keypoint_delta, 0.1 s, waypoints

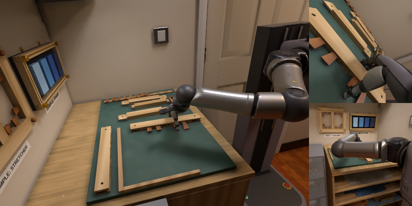R 52 420 612, -1 100 3, -20 -3 98, 77, tips 12 -5 105, 18 84 105, 3 85 105, -11 85 102. Base. Camera 449, -4 46 88, 100 8 0

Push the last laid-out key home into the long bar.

R500477500501500496499500505t500499500i500500500m500500500r500501500 B500500500
